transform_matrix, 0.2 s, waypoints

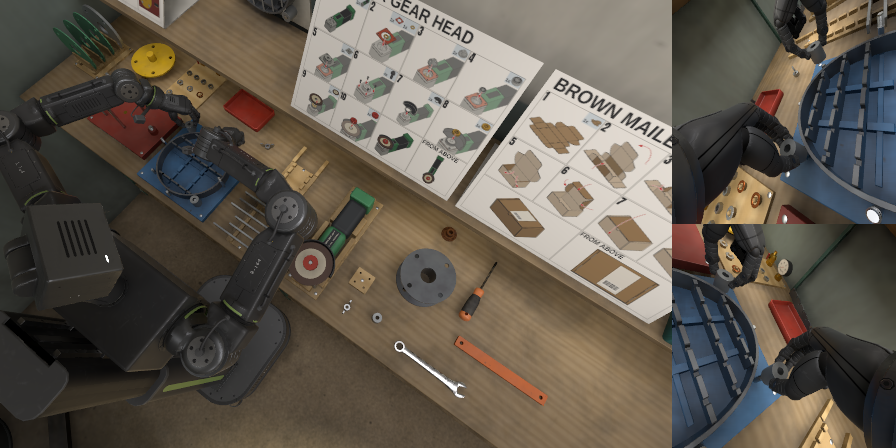R 497 160 82, -1 -2 -100, 87 50 -2, 17, tips 13 24 104, 20 54 105, 4 52 105, -8 36 47, -18 35 42. L 496 340 65, 0 -2 -100, -73 68 -1, 17, tips 13 -22 105, 18 -52 106, 5 -51 106, -8 -36 47, -19 -35 43. Base. Camera 197 -407 1013, 29 18 -94, 57 -82 2
right matrix: -0.500 0.866 -0.010 0.497 0.866 0.500 -0.017 0.160 -0.010 -0.017 -1.000 0.082; gripper: 0.017; thumb: 0.013 0.024 0.104; index: 0.020 0.054 0.105; middle: 0.004 0.052 0.105; ring: -0.008 0.036 0.047; little: -0.018 0.035 0.042
left matrix: -0.679 -0.734 -0.005 0.496 -0.734 0.679 -0.024 0.340 0.021 -0.013 -1.000 0.065; gripper: 0.017; thumb: 0.013 -0.022 0.105; index: 0.018 -0.052 0.106; middle: 0.005 -0.051 0.106; ring: -0.008 -0.036 0.047; little: -0.019 -0.035 0.043
base: 0.000 0.000 0.000

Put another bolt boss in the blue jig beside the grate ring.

right gripper: 0.002; thumb: 0.014 0.044 0.097; index: 0.018 0.044 0.102; middle: 0.005 0.042 0.100
left matrix: -0.679 -0.734 -0.004 0.496 -0.734 0.679 -0.024 0.340 0.021 -0.013 -1.000 0.046; gripper: 0.002; thumb: 0.015 -0.045 0.097; index: 0.017 -0.034 0.099; middle: 0.005 -0.045 0.103; ring: -0.008 -0.035 0.048; little: -0.018 -0.035 0.043
